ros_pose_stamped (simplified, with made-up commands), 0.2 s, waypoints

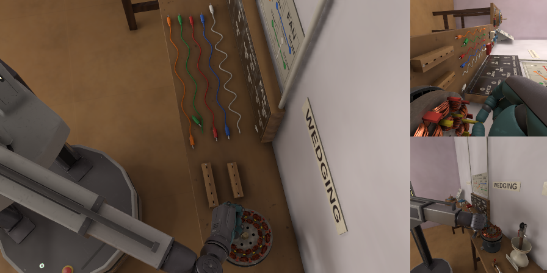R 637 337 153, 37 65 -66, -83 55 6, 0, tips 17 40 104, 20 53 103, 7 33 77, -8 29 69, -17 31 61. Base. Camera 694 116 1342, -22 27 -94, 77 64 0
pose: {position: {x: 0.6372, y: 0.3367, z: 0.1534}, orientation: {x: -0.422, y: 0.808, z: 0.220, w: 0.346}}
gripper: {position: 0.0000}
thumb: {thumb_x: 0.0175, thumb_y: 0.0396, thumb_z: 0.1039}
index: {index_x: 0.0201, index_y: 0.0529, index_z: 0.1025}
middle: {middle_x: 0.0069, middle_y: 0.0331, middle_z: 0.0767}
ring: {ring_x: -0.0081, ring_y: 0.0289, ring_z: 0.0694}
little: {little_x: -0.0169, little_y: 0.0308, little_z: 0.0610}
base: {forward: 0.0000, left: 0.0000, turn_left: 0.000}

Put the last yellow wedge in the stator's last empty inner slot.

pose: {position: {x: 0.6368, y: 0.3362, z: 0.1498}, orientation: {x: -0.422, y: 0.809, z: 0.220, w: 0.346}}
thumb: {thumb_x: 0.0178, thumb_y: 0.0424, thumb_z: 0.1024}
index: {index_x: 0.0204, index_y: 0.0505, index_z: 0.1011}
middle: {middle_x: 0.0068, middle_y: 0.0331, middle_z: 0.0766}
ring: {ring_x: -0.0083, ring_y: 0.0290, ring_z: 0.0688}
little: {little_x: -0.0165, little_y: 0.0307, little_z: 0.0622}
base: {forward: 0.0000, left: 0.0002, turn_left: 0.000}
